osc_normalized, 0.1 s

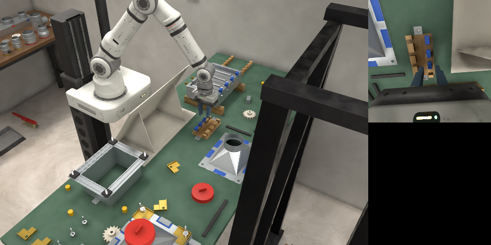R 522 138 65, 1 0 -100, -100 -4 -1, 29. Base. Camera 1162 -929 1051, -44 63 -64, 82 57 -1

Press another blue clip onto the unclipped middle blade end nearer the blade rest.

[0.001, -0.001, -0.005, 0.000, 0.000, 0.000, 0.48, 0.000, 0.000, 0.000]
